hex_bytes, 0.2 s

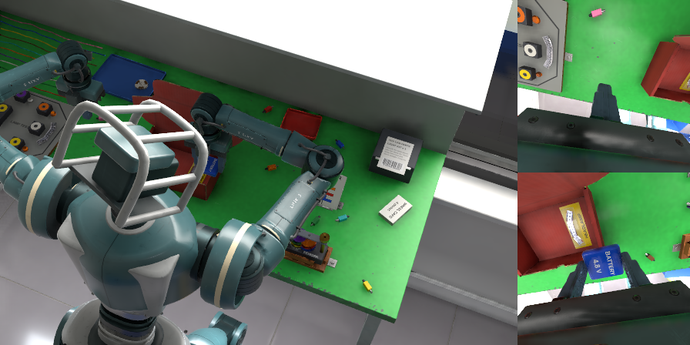R -82 1367 1020, 0 100 0, 94 0 -35, 57. L -411 1341 1157, 0 100 0, 94 0 -35, 0. Base. Camera 1511, 3 81 59, 100 -3 0

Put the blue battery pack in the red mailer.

7F77DB8047FB7FD7EE855800800800800800800FFE800800800
